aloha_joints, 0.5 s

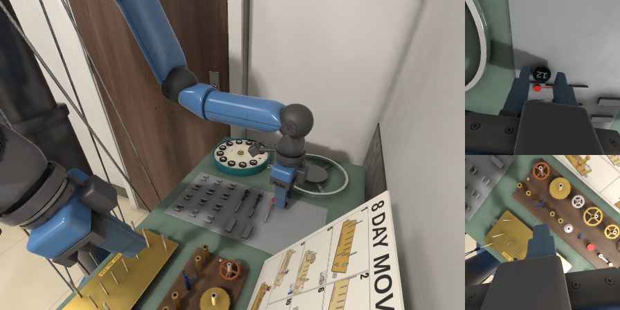R joints 21 -20 140 25 -105 -53, 346 -219 189, 34 31 -89, 67 -74 0, 0. L joints -15 19 73 0 -92 -2, 537 96 35, 0 0 -100, -28 -96 0, 34. Torso joints 792. Base. Camera 544 -371 477, -25 79 -56, 96 29 -2
[-0.256, 0.335, 1.266, -0.001, -1.606, -0.029, 0.36, 0.360, -0.355, 2.443, 0.433, -1.833, -0.928, 0.00, 0.792, 0.000, 0.000, 0.000]

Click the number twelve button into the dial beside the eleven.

[-0.256, 0.336, 1.228, -0.001, -1.566, -0.029, 0.36, 0.360, -0.355, 2.442, 0.433, -1.833, -0.927, 0.00, 0.792, 0.000, 0.000, 0.000]
